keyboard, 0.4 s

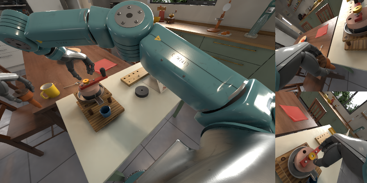R -255 256 366, 0 100 0, 48 0 88, 40, tips 15 19 124, 21 73 125, 4 74 125. L -501 300 276, 0 100 0, 2 0 -100, 46, tips 15 -14 124, 22 -74 125, 4 -76 125. Base. Camera 492, 0 71 70, 100 0 0

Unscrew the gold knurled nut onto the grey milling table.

R> a8 f4 s1 e1 L> x15
